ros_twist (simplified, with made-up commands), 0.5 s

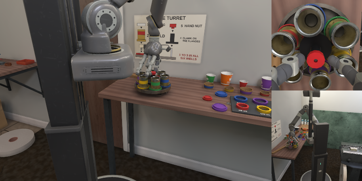R 315 378 132, -1 0 -100, -63 -78 1, 45, tips 0 -36 176, 30 125 157, 0 32 178, -30 125 157. Base. Camera 115 -693 458, 8 92 -39, 100 -9 -1

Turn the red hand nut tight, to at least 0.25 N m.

twist: {linear: {x: -0.001, y: 0.002, z: -0.004}, angular: {x: 0.00, y: 0.00, z: 0.02}}
gripper: {position: 0.028}
thumb: {thumb_x: 0.000, thumb_y: 0.022, thumb_z: 0.000}
index: {index_x: 0.000, index_y: 0.000, index_z: 0.000}
middle: {middle_x: 0.000, middle_y: -0.022, middle_z: 0.001}
ring: {ring_x: 0.000, ring_y: 0.000, ring_z: 0.000}
cmd_vel: {linear: {x: 0.000, y: 0.000}, angular: {z: 0.000}}
